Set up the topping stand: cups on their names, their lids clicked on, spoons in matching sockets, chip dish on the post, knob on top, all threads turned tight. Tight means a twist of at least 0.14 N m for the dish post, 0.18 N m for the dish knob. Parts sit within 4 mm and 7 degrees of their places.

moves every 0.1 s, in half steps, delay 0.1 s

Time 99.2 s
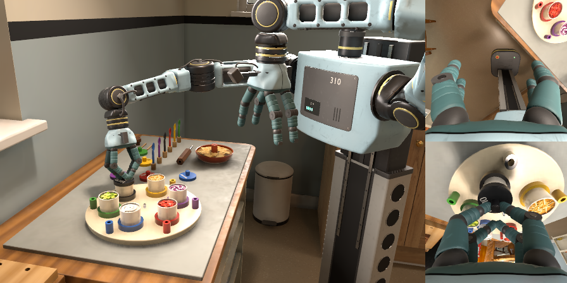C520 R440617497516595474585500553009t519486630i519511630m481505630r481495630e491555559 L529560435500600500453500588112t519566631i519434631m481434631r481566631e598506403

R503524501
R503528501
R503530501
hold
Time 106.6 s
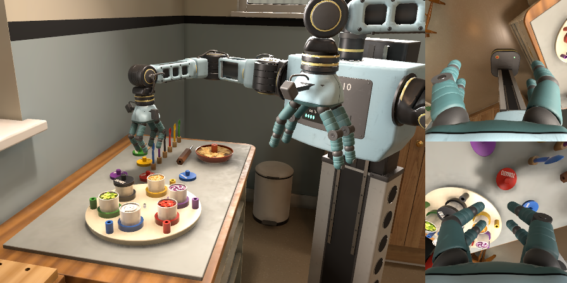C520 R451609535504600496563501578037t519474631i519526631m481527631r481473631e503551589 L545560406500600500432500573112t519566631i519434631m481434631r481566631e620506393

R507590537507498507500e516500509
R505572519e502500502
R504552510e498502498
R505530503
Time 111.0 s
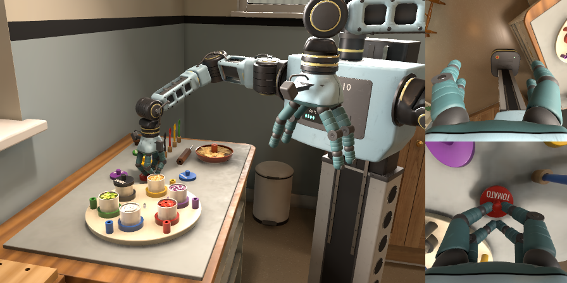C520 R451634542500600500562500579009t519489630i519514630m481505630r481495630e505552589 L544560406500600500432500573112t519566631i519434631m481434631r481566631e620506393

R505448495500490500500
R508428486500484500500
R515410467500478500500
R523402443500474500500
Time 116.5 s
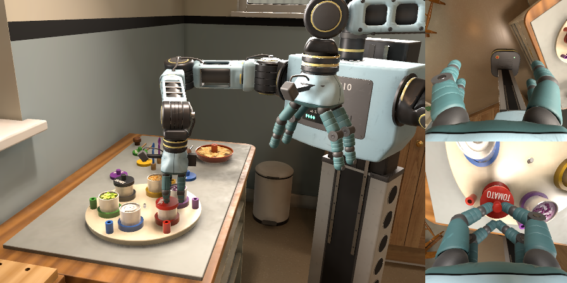C520 R478619469497600501497499600009t519489629i519514629m481505630r481495630e476551544 L545560406500600500432500573112t519566631i519434631m481434631r481566631e620506393

hold
R502502502
hold
Rt500510496i500485494m500486492r500514492
R502502502500498500500t500501500i500501500m500501500r500501500
Rt500498500i500502500m500502500r500498500
Rt500496500i500504500m500504500r500496500
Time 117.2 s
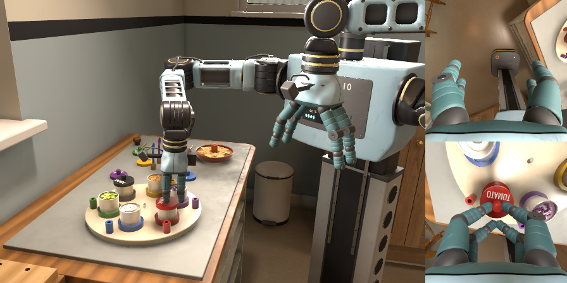C520 R478619469497600501496499600011t519488630i519515630m481507630r481494630e476551544 L545560406500600500432500573112t519566631i519434631m481434631r481566631e620506393

Rt500489500i500511500m500515500r500484500
Rt500483501i500516501m500517501r500482501
R502494502t500481501i500518501m500516501r500484501
R502482502t500483501i500516501
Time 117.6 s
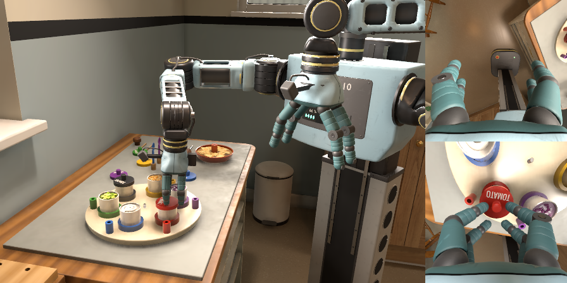C520 R478619469497600501496499600032t519477630i519526630m481520631r481480631e476551544 L545560406500600500432500573112t519566631i519434631m481434631r481566631e620506393

R500464500t500490501i500506501
R500440502t500503501i500496501r500498500
R494430521500506498500t500508501i500491500
R481434554499514496500t500508500r500499500
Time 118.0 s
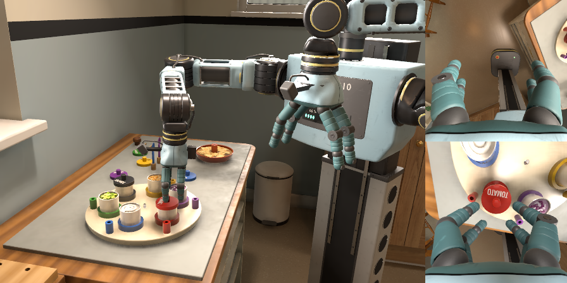C520 R478613469497600501496499600050t519467631i519533631m481526631r481474631e476550545 L544560406500600500432500573112t519566631i519434631m481434631r481566631e620506393

R465452587501524494500
R453474614501528492500
R450492631501532492500
R455504638499532492500
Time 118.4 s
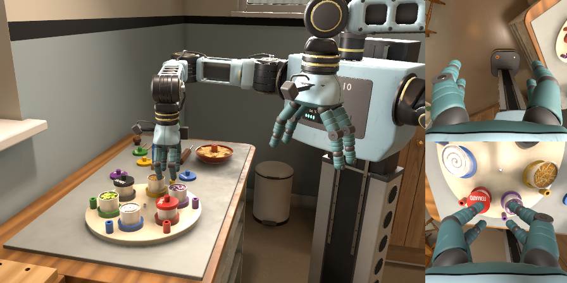C520 R472605483501600500509500600038t519473631i519527631m481526631r481474631e479548556 L545560406500600500432500573112t519566631i519434631m481434631r481566631e620506393

R468510644499534492500
R487514644499534492500
R507514645499534492500
R529512643499532492500e609514601
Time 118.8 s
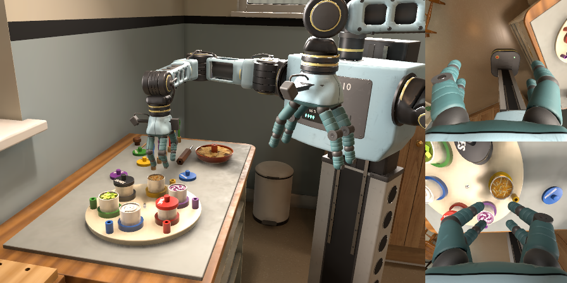C520 R467607506505600498527500596038t519473631i519527631m481526631r481474631e490550576 L544560406500600500432500573112t519566631i519434631m481434631r481566631e620506393

R549514638499532492500e624518594
R566516631499532492500
R574528621499532492500
R574544611497532492500
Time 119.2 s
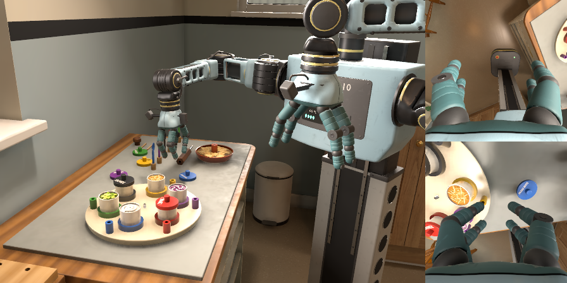C520 R474609528509599495544501590038t519473631i519527631m481526631r481474631e510552592 L544560406500600500432500573112t519566631i519434631m481434631r481566631e620506393

R563558593497530492500e620502538
R546568567497526492500e585504522
R530568542499520494500
R516556522499514496500
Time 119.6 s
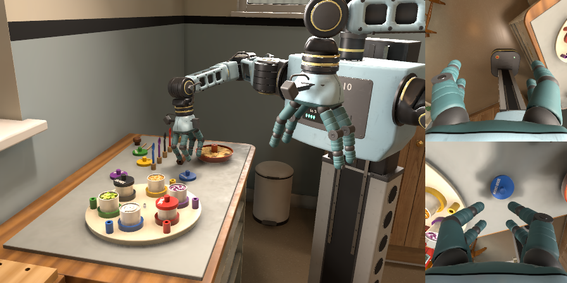C520 R483619542512599491558501581038t519473631i519527631m481526631r481474631e530553600 L545560406500600500432500573112t519566631i519434631m481434631r481566631e620506393

R508538511
R505522505
R504510501
hold
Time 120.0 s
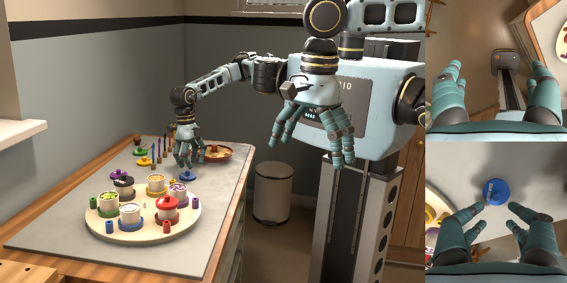C520 R484625544513599490562500579038t519473631i519527631m481526631r481474631e532552600 L544560406500600500432500573112t519566631i519434631m481434631r481566631e620506393

hold
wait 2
R502508500t500505500i500495500m500495500r500505500
R502520502
R502532502m500495500r500505500
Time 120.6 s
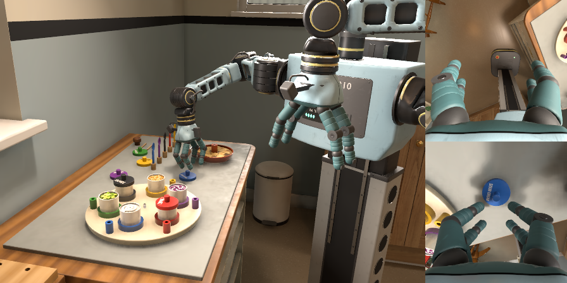C520 R484626544512599490562500579036t519474631i519526631m481526631r481474631e532552600 L544560406500600500432500573112t519566631i519434631m481434631r481566631e620506393

R502538502t500505500i500495500m500495500r500505500
R502534500i500496500m500495500r500505500
R502526500t500504500i500496500m500495500r500505500
R502514500t500505500i500496500m500495500r500505500e498506500
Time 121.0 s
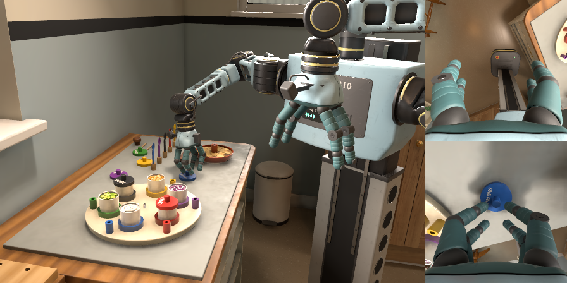C520 R484632544513599490562500579024t519480631i519521631m481519631r481480631e530552600 L544560406500600500432500573112t519566631i519434631m481434631r481566631e620506393

Ri500496500m500495500r500505500
Rt500504500i500496500m500495500r500505500
Rt500505500i500496500m500495500r500505500
Ri500496500m500495500r500505500
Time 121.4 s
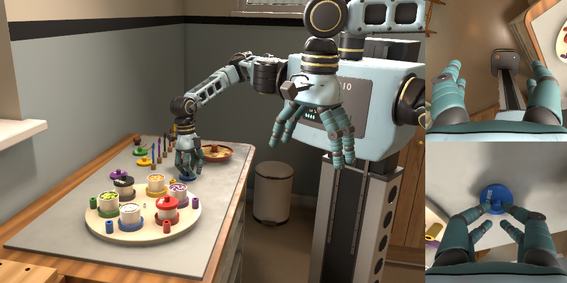C520 R484633544512599490562500579015t519485631i519516631m481514631r481486631e529553600 L545560406500600500432500573112t519566631i519434631m481434631r481566631e620506393

Rt500499500i500501500m500495500r500505500
Rm500495500r500505500
Rt500499500m500495500r500505500
Rt500504499i500494498m500495498r500505498
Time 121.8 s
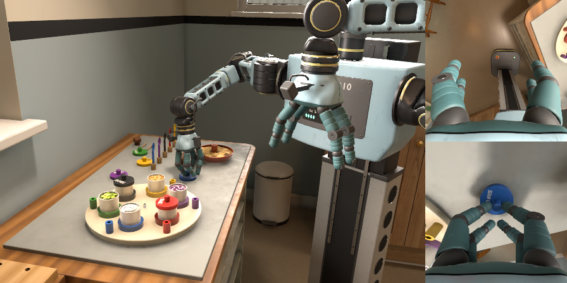C520 R484633544512599490562500579015t519486631i519516631m481508631r481491631e529553600 L544560406500600500432500573112t519566631i519434631m481434631r481566631e620506393

Rt500512495i500482493m500485492r500515492
R502494500t500503500i500498500m500497500r500503500
R502482500t500507497i500490496m500488495r500512495
R502460498500498500500t500514493i500479489m500478487r500522487
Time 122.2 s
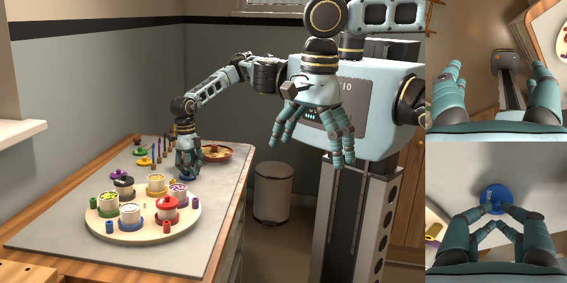C520 R484633544512599490562500579011t519488631i519514631m481506631r481494631e529553600 L544560406500600500432500573112t519566631i519434631m481434631r481566631e620506393

R501438494500494500500t500520489i500470483m500470479r500530479
R494418479500490500500e496504499
R488404455500488500500t500518491r500529480
R477408427500488500500
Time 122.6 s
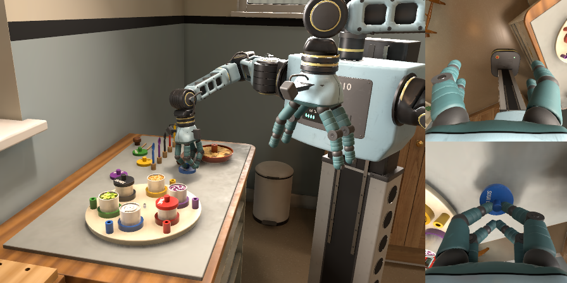C520 R484625543512599490560500580009t519489630i519514630m481505631r481495631e530552600 L545560406500600500432500573112t519566631i519434631m481434631r481566631e620506393

R468424400500486500500
R459448379500486500500
R454470364500486500500
R453484360500486500500
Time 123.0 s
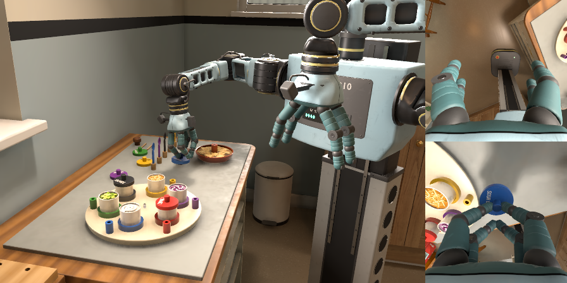C520 R479612529513599492554500584009t519489630i519514630m481505631r481495631e516552596 L545560406500600500432500573112t519566631i519434631m481434631r481566631e620506393

R455494358498484500500
R454496356498484500500
R454498356498486502500
R454498354498486502500
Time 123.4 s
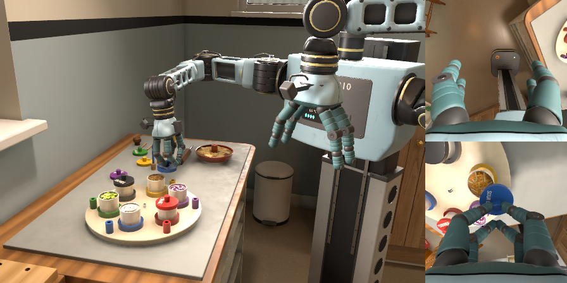C520 R471611507515599493546499589009t519489630i519514630m481505631r481495631e494550580 L544560406500600500432500573112t519566631i519434631m481434631r481566631e620506393

R454498356498486502500e421488364 Le498502500
R455500358498486502500e435488359
R453500362498486502500e451488358
R457502371498488502500
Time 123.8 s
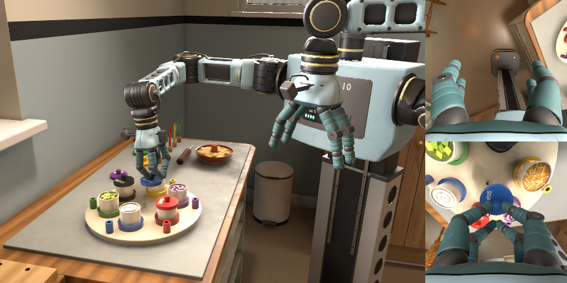C520 R463611483515599495539499592009t519489630i519514630m481505631r481495631e480549558 L544560406500600500432500573112t519566631i519434631m481434631r481566631e620506393

R462504387498488502500
R472508411
R481512440496494503500
R488514466
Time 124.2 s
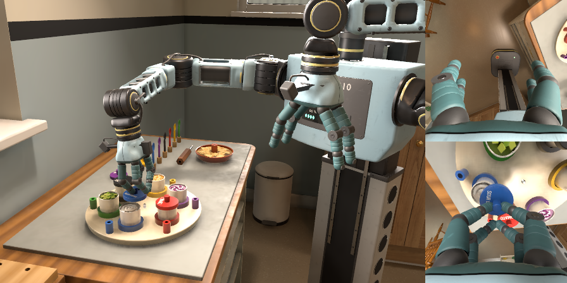C520 R456611464516599496533499595009t519489630i519514630m481505631r481495631e475548538 L544560406500600500432500573112t519566631i519434631m481434631r481566631e620506393

hold
R497506496
hold
hold
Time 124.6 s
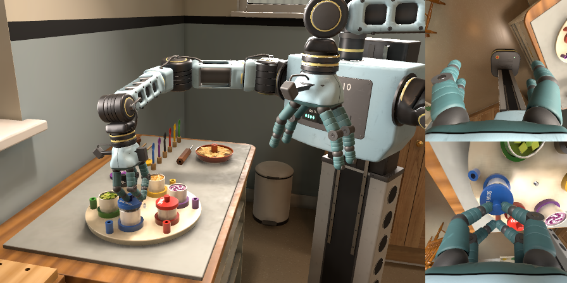C520 R455613460515599495531500595009t519489630i519514630m481505631r481495631e475549533 L545560406500600500432500573112t519566631i519434631m481434631r481566631e620506393

R502500502
Rt500517492i500470483
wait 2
R502502502
R502506502502500500500
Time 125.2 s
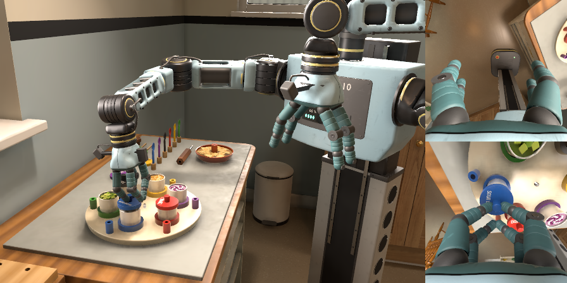C520 R454614460515599495531500595009t519489630i519514630m481505631r481495631e475549534 L545560406500600500432500573112t519566631i519434631m481434631r481566631e620506393

R502512502
R502516502
R502518502
R502518502
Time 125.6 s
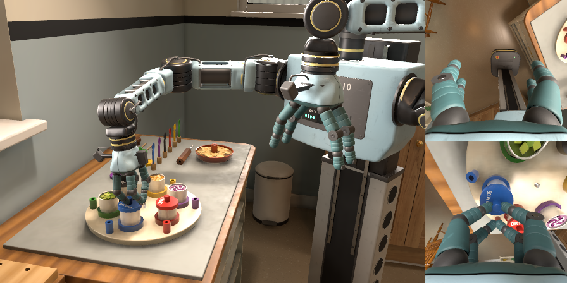C520 R455616460515599496531499595009t519489630i519514630m481505631r481495631e475550533 L545560406500600500432500573112t519566631i519434631m481434631r481566631e620506393

R502512502
hold
R502506502
hold
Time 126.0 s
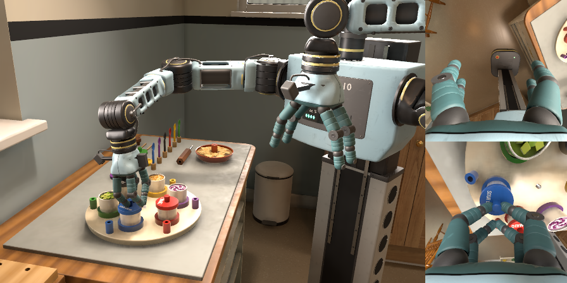C520 R454617460515599495531500595009t518489630i519514630m481505631r481495631e475551533 L545560406500600500432500573112t519566631i519434631m481434631r481566631e620506393

hold
R502512502
R502518502
R502524502
R502528502
R502530502t500518491i500472484
hold
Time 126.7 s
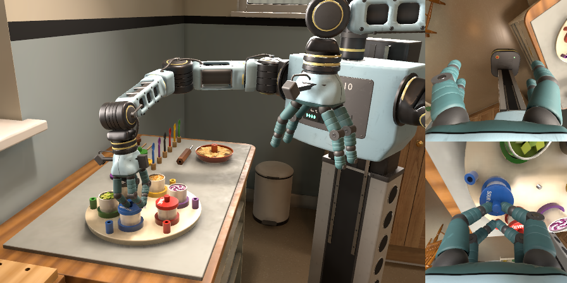C520 R455618460514599495532500595009t518489630i519513630m481505631r481495631e475551533 L545560406500600500432500573112t519566631i519434631m481434631r481566631e620506393

hold
hold
R500520502
R501510504
R501504504
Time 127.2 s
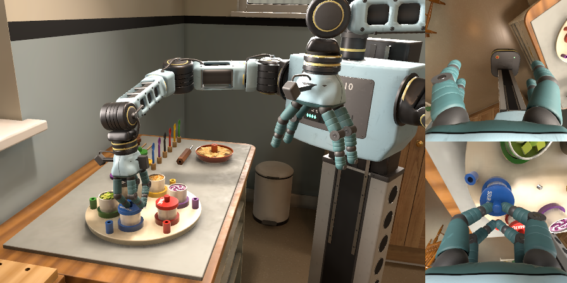C520 R455618460513599496532500595009t518490629i519514629m481505631r481495631e475551532 L545560406500600500432500573112t519566631i519434631m481434631r481566631e620506393

R502498502
R502498502
hold
hold
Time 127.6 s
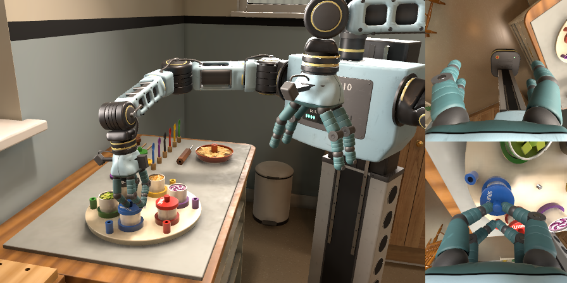C520 R454618460514599496532499595009t518490629i519514629m481505631r481495631e475551533 L545561406500600500432500573112t519566631i519434631m481434631r481566631e620506393

hold
R502500502500498500500t500514494i500477490m500477486r500523486
R502500502500496500500t500505498i500492497m500492496r500508496
Rt500499500i500501500m500501500r500499500
Rt500497500i500503500m500503500r500497500
